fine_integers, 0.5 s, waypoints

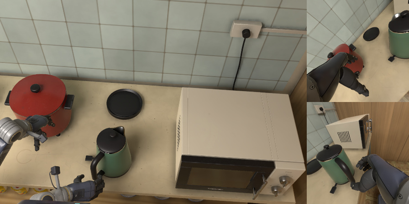R 368 11 154, 72 -2 -69, -3 -100 0, 51, tips 15 14 125, 21 80 125, 4 80 126, -12 81 122, -27 83 109. L 503 210 217, 0 -1 -100, -96 27 0, 96, tips 15 12 123, 21 -106 124, 4 -106 125, -13 -107 122, -28 -104 102. Camera -155 -216 1380, 60 0 -80, 6 -100 4
36778,1105,15443,28788,-479,12251,5110,1454,1393,12460,2096,7988,12513,405,8019,12558,-1242,8099,12172,-2747,8276,10892,50333,20956,21703,19018,-24955,101,9600,1507,1200,12308,2109,-10566,12423,399,-10619,12530,-1253,-10691,12154,-2812,-10437,10222

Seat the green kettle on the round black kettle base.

42572,719,14402,28882,-422,12238,5119,1466,1363,12462,2093,8004,12515,407,8035,12562,-1245,8099,12171,-2746,8280,10890,50318,20953,21645,19032,-24961,100,9600,1507,1200,12308,2109,-10566,12424,399,-10619,12530,-1253,-10691,12154,-2812,-10437,10222
